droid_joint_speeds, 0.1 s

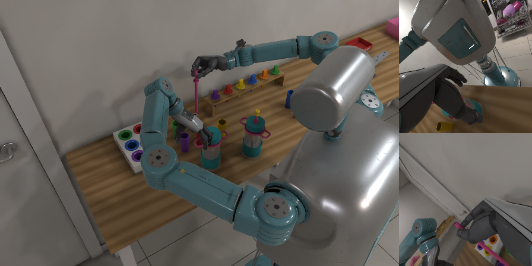R joints 107 44 -112 85 25 30 160, 580 -74 1202, -24 97 -5, 97 24 -4, 0, tips 15 36 124, 16 56 125, 7 45 63. L joints 98 19 -84 68 126 -103 -97, 457 86 1066, -1 0 -100, 89 46 -1, 80, tips 15 1 125, 21 -94 125, 4 -95 125. Torso joints 325. Base. Camera -84 649 1917, 47 -52 -72, -75 -67 -1

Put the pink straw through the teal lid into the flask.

[0.31, -0.09, -0.17, 0.18, -0.19, 0.45, 0.33, 1.00, 0.000, 0.000, 0.000, 0.000, 0.000, 0.000, 0.000, 0.000, 0.000, 0.00, 0.00, 0.00, -0.01, 0.00, 0.00, -0.01, 0.16, 0.000, 0.000, 0.000, 0.000, 0.000, 0.000, 0.000, 0.000, 0.000, 0.000, 0.000, 0.000, 0.00]
